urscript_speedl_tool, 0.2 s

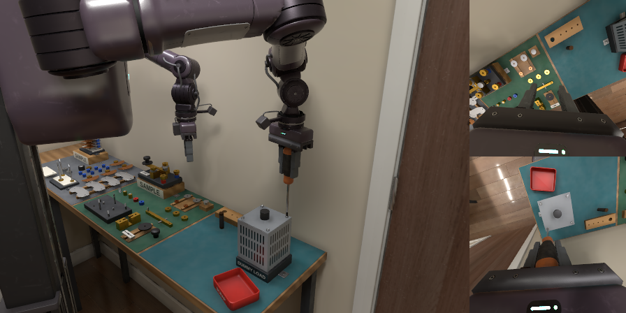R 136 354 819, 0 100 0, -61 0 80, 29. L -159 401 1070, 0 100 0, 24 0 -97, 44. Base. Camera 647, 0 36 93, 100 1 0

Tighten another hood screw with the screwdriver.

speedl(in_tool([-0.001, 0.003, 0.000, 0.01, -0.01, 2.01]), a=5) # right
rq_move(254) # right
speedl(in_tool([0.000, 0.000, 0.000, 0.00, 0.00, 0.00]), a=5) # left
rq_move(154) # left
set_base([0.000, 0.000, 0.00])
